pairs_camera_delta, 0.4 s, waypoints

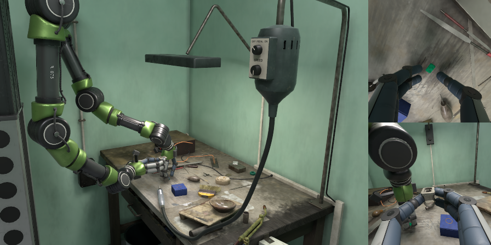R -101 169 1349, 85 -20 49, 53 23 -82, 16, tips 0 -17 145, 12 16 146, -12 16 146. L -73 255 1497, -1 97 25, 56 -20 80, 28, tips 0 22 145, 12 -23 146, -12 -23 146. Base. Camera 645, 1 -97 -25

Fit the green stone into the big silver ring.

R: position x=+0 y=+0 z=+0 grip=-15 thumb thumb_x=+0 thumb_y=+30 thumb_z=-16 index index_x=+0 index_y=-27 index_z=-14 middle middle_x=+0 middle_y=-23 middle_z=-10 | L: position x=+0 y=+12 z=+3 rotation rx=+0.0 ry=+0.3 rz=+0.0 grip=-2 thumb thumb_x=+0 thumb_y=+0 thumb_z=+0 index index_x=+0 index_y=+1 index_z=+1 middle middle_x=+0 middle_y=+1 middle_z=+1 | base forward=+0 left=+0 turn_left=+0.0
